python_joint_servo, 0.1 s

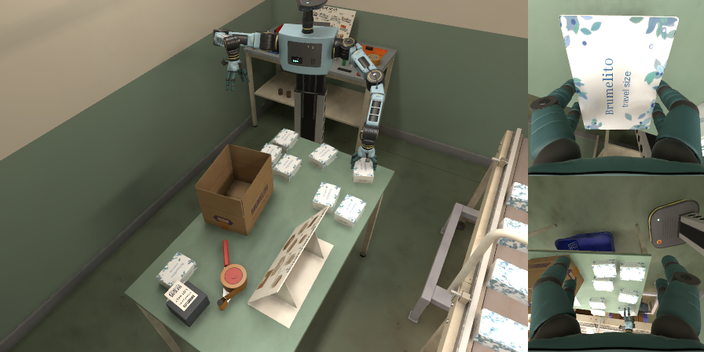R joints 118 80 -96 120 -76 94 58, 413 -300 351, 17 11 -98, -95 28 -13, 112, tips 19 -68 130, 19 68 130, -19 68 130, -19 -68 130. L joints 75 46 -102 47 -82 67 -80, 554 436 45, -1 -1 -100, 16 -99 0, 96, tips 19 56 131, 19 -56 131, -19 -56 132, -19 58 131. Torso joints 805. Base. Camera 1935 420 1338, -65 -26 -72, -31 95 -6
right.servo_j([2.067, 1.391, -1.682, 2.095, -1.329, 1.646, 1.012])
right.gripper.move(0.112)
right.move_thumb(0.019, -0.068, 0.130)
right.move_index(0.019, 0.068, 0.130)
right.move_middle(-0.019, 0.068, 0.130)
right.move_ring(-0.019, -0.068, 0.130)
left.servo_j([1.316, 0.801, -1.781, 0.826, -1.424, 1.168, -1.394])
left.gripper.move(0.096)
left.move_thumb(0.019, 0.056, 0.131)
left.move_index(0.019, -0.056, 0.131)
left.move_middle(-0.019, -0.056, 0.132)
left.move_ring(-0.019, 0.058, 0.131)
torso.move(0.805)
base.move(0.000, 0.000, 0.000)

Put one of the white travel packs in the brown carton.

right.servo_j([2.067, 1.389, -1.683, 2.094, -1.328, 1.645, 1.013])
right.move_middle(-0.019, 0.067, 0.130)
left.servo_j([1.310, 0.795, -1.781, 0.818, -1.425, 1.161, -1.395])
left.gripper.move(0.076)
left.move_thumb(0.019, 0.045, 0.131)
left.move_index(0.019, -0.045, 0.131)
left.move_middle(-0.019, -0.045, 0.132)
left.move_ring(-0.019, 0.046, 0.131)
